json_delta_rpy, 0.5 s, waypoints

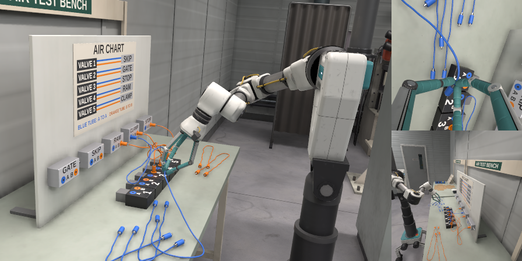R 489 -84 150, 47 10 -88, 87 -21 44, 1, tips 0 -10 199, 2 2 200, -6 5 198. Base. Camera 153 1034 607, 21 -94 -26, -97 -23 7

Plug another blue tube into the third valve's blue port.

{"arm": {"position": {"x": 48.4, "y": -76.6, "z": 16.5}, "rotation": {"roll": 25.9, "pitch": -6.5, "yaw": -27.5}, "grip": 0.00, "thumb": {"thumb_x": 0.0, "thumb_y": 7.2, "thumb_z": -2.2}, "index": {"index_x": -9.3, "index_y": -6.3, "index_z": -4.3}, "middle": {"middle_x": 5.0, "middle_y": -3.5, "middle_z": -1.7}}, "base": {"forward": -0.1, "left": -0.1, "turn_left": 0.0}}
